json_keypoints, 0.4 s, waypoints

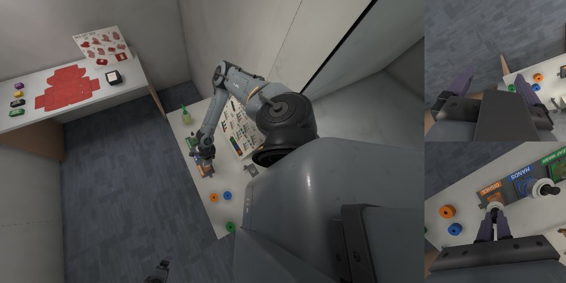R 253 -303 177, 7 3 -100, 35 -94 0, 13. L 314 235 314, 0 0 -100, 0 -100 0, 94. Base. Head -80 66. Camera 170 -59 1072, 7 -40 -91, -98 -18 0
{"right": {"points": [244.6, -306.3, 296.2, 246.9, -287.7, 176.5, 258.6, -318.7, 176.5]}, "left": {"points": [314.3, 234.7, 434.2, 314.3, 177.6, 314.2, 314.3, 291.6, 314.2]}, "base": [0.0, 0.0, 0.000], "head": [-1.394, 1.153]}

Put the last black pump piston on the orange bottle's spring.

{"right": {"points": [255.4, -302.8, 288.0, 247.1, -278.8, 168.1, 264.8, -325.6, 168.0]}, "left": {"points": [314.6, 235.0, 434.4, 314.6, 178.0, 314.4, 314.6, 292.0, 314.4]}, "base": [0.0, 0.1, 0.000], "head": [-1.392, 1.153]}
